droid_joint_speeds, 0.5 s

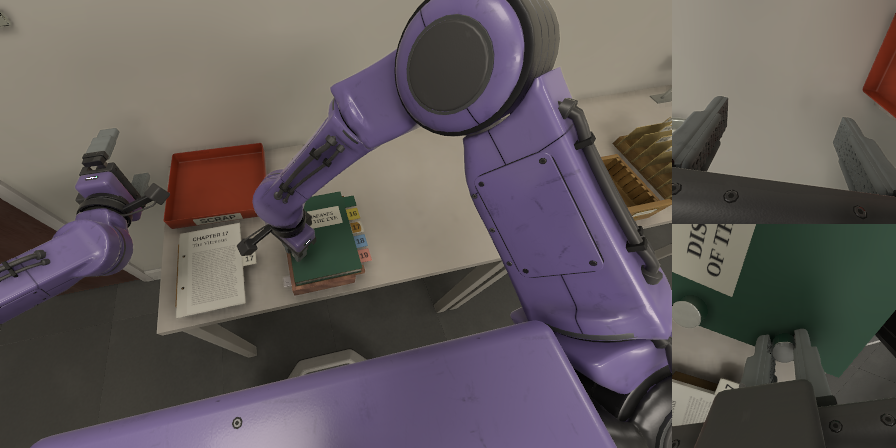R joints 129 -14 35 102 -26 -38 128, 405 16 77, 0 0 -100, -81 -59 0, 20. L joints 93 80 66 130 -32 60 -2, 573 292 261, 99 0 -15, -15 0 -99, 94. Torso joints 736. Base. Head -12 60. Camera 115 -14 685, 48 -10 -87, -21 -98 0

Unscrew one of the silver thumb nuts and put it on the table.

[-0.31, 0.37, 0.29, 0.00, -0.65, -0.37, -1.61, 1.00, 0.00, 0.00, 0.00, 0.00, -0.01, 0.00, 0.00, 0.00, 0.001, 0.000, 0.000, 0.000, 0.00, 0.00]
